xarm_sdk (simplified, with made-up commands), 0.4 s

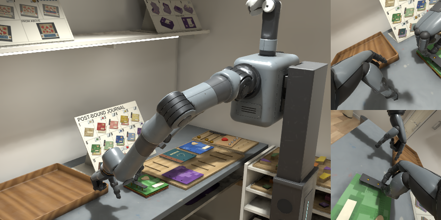R 484 266 55, 0 -2 -100, 31 95 -2, 0, tips 17 36 122, 24 56 122, 6 45 63, -14 42 56. L 483 425 61, -2 -25 -97, -100 4 1, 64, tips 17 8 123, 29 -101 125, 6 -44 75, -13 -40 66. Base. Camera -516 1480 806, 55 -79 -27, -82 -58 3
right.set_servo_cartesian([484.0, 266.0, 55.0, -178.6, 0.1, 161.9])
right.set_gripper_position(0)
right.move_thumb(17.4, 36.1, 121.8)
right.move_index(24.4, 56.4, 122.2)
right.move_middle(5.6, 45.2, 63.2)
right.move_ring(-13.5, 42.5, 56.1)
left.set_servo_cartesian([483.1, 425.1, 61.2, 179.2, -14.7, -92.1])
left.set_gripper_position(568)
left.move_thumb(17.2, 8.4, 123.1)
left.move_index(28.5, -100.9, 125.1)
left.move_middle(5.6, -43.8, 75.2)
left.move_ring(-13.1, -40.4, 66.3)
base.move(0.0, 0.0, 0.0)

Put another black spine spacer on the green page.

right.set_servo_cartesian([484.6, 265.0, 51.6, -178.5, 0.2, 161.7])
right.move_thumb(18.3, 41.1, 120.2)
right.move_index(23.8, 52.2, 120.8)
right.move_middle(5.6, 44.7, 63.5)
right.move_ring(-13.4, 42.4, 56.4)
left.set_servo_cartesian([483.0, 424.5, 61.3, 179.2, -14.6, -92.1])
left.set_gripper_position(565)
left.move_thumb(17.1, 8.6, 123.4)
left.move_index(28.3, -100.9, 125.1)
left.move_middle(5.6, -43.8, 75.3)
left.move_ring(-13.1, -40.4, 65.9)
